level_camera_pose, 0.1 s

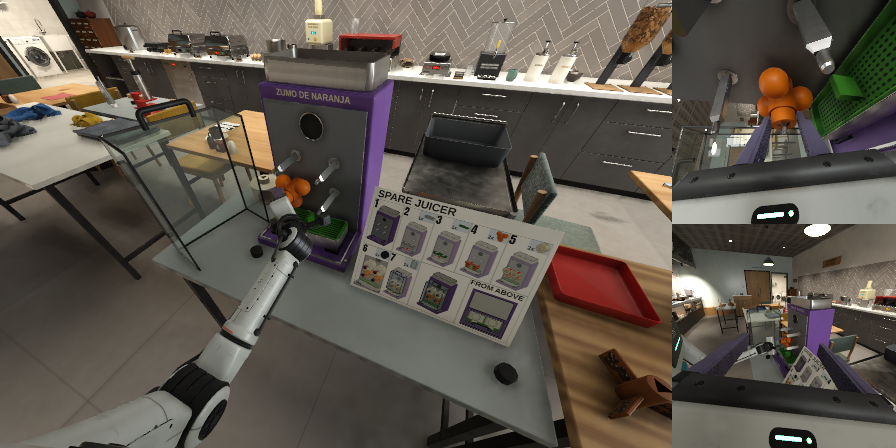R 328 110 131, -71 11 70, 71 15 69, 128. L -162 432 583, -28 22 93, 32 94 -13, 47. Base. Head 9 43. Camera 613, 0 68 74, 100 0 0
R582527283429511570571515569128 L460608396472522593532594487047 B500500500 E500500

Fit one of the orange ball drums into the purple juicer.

L460608396472522593532594487064
